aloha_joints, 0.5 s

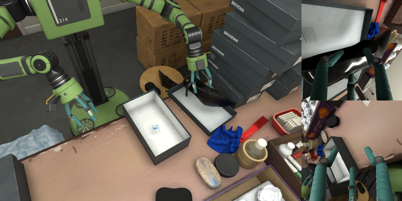R joints 74 42 -74 111 -128 70 77, 577 -95 992, 59 25 -77, -2 -95 -32, 70. L joints 41 57 -34 90 55 -69 -33, 603 394 920, 56 -1 -83, 65 62 43, 62. Torso joints 731. Camera 1013 -82 1594, -53 29 -80, 47 88 0
[0.710, 0.989, -0.585, 1.571, 0.953, -1.201, -0.568, 0.61, 1.291, 0.730, -1.290, 1.936, -2.227, 1.228, 1.338, 0.69, 0.731]

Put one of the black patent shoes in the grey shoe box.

[0.707, 0.982, -0.596, 1.631, 0.957, -1.205, -0.588, 0.45, 1.290, 0.733, -1.289, 1.938, -2.227, 1.227, 1.337, 0.69, 0.731]
